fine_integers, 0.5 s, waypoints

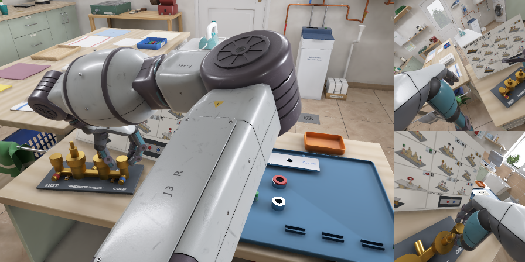R 750 5 72, 1 0 -100, 62 -78 0, 30, tips 21 32 153, 34 83 155, 8 83 154. L 674 350 314, 0 0 -100, -100 0 0, 119, tips 21 14 152, 30 -130 154, 6 -130 154. Camera 165 -341 547, 84 19 -51, 22 -98 -1
75021,451,7231,-29653,-10317,-114,3035,2140,3233,15292,3372,8338,15457,845,8279,15380,67389,34955,31385,22212,-22204,-1,11900,2148,1368,15189,2992,-12964,15358,582,-13014,15448

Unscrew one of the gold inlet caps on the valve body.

74976,336,7249,-29652,-10495,-35,2125,2140,3635,15292,3372,7769,15458,922,7765,15461,67331,34857,31442,22214,-22212,7,11900,2148,1368,15189,2992,-12964,15358,582,-13014,15448
